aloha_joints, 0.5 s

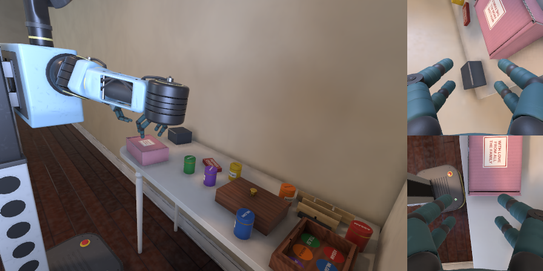R joints 66 79 -70 138 95 -69 68, 343 -170 936, 5 41 -91, 98 -20 -4, 60, tips 19 -38 131, 19 38 131, -19 38 131, -19 -38 131. L joints 65 80 -89 125 124 -18 -46, 442 130 937, 40 -80 -45, -37 31 -88, 60, tips 18 38 131, 19 -37 131, -19 -38 131, -19 38 131. Torso joints 671. Base. Camera -155 -844 1217, 75 58 -32, 63 -77 10
[1.139, 1.399, -1.546, 2.186, 2.159, -0.318, -0.799, 0.53, 0.018, 0.038, 0.131, 0.019, -0.037, 0.131, -0.019, -0.038, 0.131, -0.019, 0.038, 0.131, 1.147, 1.383, -1.219, 2.401, 1.661, -1.206, 1.180, 0.54, 0.019, -0.038, 0.131, 0.019, 0.038, 0.131, -0.019, 0.038, 0.131, -0.019, -0.038, 0.131, 0.671, 0.000, 0.000, 0.000]

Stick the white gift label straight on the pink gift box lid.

[1.135, 1.407, -1.539, 2.189, 2.174, -0.323, -0.813, 0.54, 0.018, 0.038, 0.131, 0.019, -0.038, 0.131, -0.019, -0.038, 0.131, -0.019, 0.038, 0.131, 1.142, 1.409, -1.212, 2.409, 1.679, -1.196, 1.161, 0.54, 0.019, -0.038, 0.131, 0.019, 0.039, 0.131, -0.019, 0.038, 0.131, -0.019, -0.038, 0.131, 0.671, 0.000, 0.000, 0.000]
